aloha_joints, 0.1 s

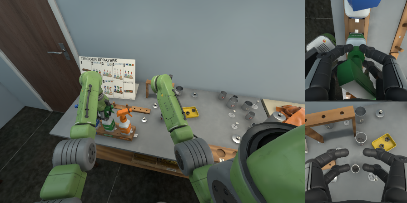R joints 5 -13 85 34 130 93 -79, 622 -338 201, 41 -40 -82, -70 -71 0, 25, tips 18 -21 131, 18 21 131, -18 21 131, -18 -21 131. L joints -16 39 28 38 49 -132 -149, 639 42 169, 0 0 -100, 83 -55 0, 11, tips 19 13 145, 18 -14 145, -18 -14 145, -18 14 145. Torso joints 759. Base. Head -22 48. Camera 108 -30 804, 62 -25 -74, -37 -93 0
[-0.273, 0.674, 0.486, 0.668, 0.847, -2.311, -2.605, 0.09, 0.019, 0.013, 0.145, 0.018, -0.014, 0.145, -0.018, -0.014, 0.145, -0.018, 0.014, 0.145, 0.090, -0.225, 1.476, 0.586, 2.276, 1.620, -1.380, 0.20, 0.018, -0.021, 0.131, 0.018, 0.021, 0.131, -0.018, 0.021, 0.131, -0.018, -0.021, 0.131, 0.759, 0.000, 0.000, 0.000, -0.382, 0.835]

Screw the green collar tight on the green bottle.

[-0.273, 0.668, 0.493, 0.672, 0.848, -2.312, -2.596, 0.10, 0.019, 0.014, 0.145, 0.018, -0.015, 0.145, -0.018, -0.015, 0.145, -0.018, 0.015, 0.146, 0.090, -0.224, 1.476, 0.586, 2.276, 1.619, -1.380, 0.20, 0.018, -0.021, 0.131, 0.018, 0.021, 0.131, -0.018, 0.021, 0.131, -0.018, -0.021, 0.131, 0.759, 0.000, 0.000, 0.000, -0.381, 0.835]
